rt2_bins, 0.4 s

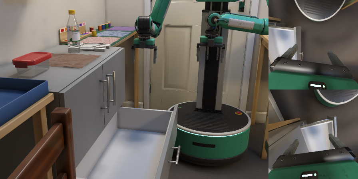R 420 -354 734, 0 0 -100, 0 100 0, 110. L 423 2 762, 0 0 -100, 0 100 0, 110. Base. Camera 2040 64 1127, -91 -27 -32, -28 96 0

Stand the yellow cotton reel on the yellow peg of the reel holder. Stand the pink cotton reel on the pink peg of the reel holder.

0 128 128 157 128 128 128 0 128 128 156 128 128 128 0 128 128 128
